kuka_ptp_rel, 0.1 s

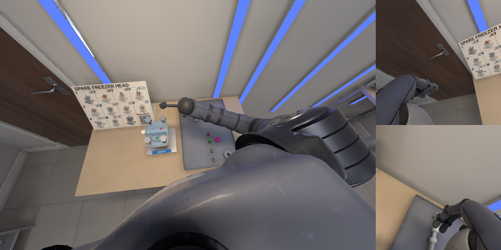R joints 15 33 -41 115 -1 -94 75, 469 -210 186, 0 1 -100, 85 -52 0, 39, tips 15 19 125, 24 74 125, 6 74 125, -10 40 66, -22 39 59. L joints 15 69 29 118 75 -103 18, 414 448 536, 0 0 -100, -100 0 0, 96, tips 15 12 123, 21 -106 124, 4 -106 125, -13 -107 122, -28 -104 102. Torso joints 900. Base. Head -29 62. Camera 106 -31 792, 41 -22 -89, -48 -88 0

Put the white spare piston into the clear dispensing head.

R: PTP_REL {A1 0.33, A2 -1.67, A3 1.39, A4 -2.90, A5 -1.24, A6 -1.85, A7 2.66}
R: GRIP(39.1)
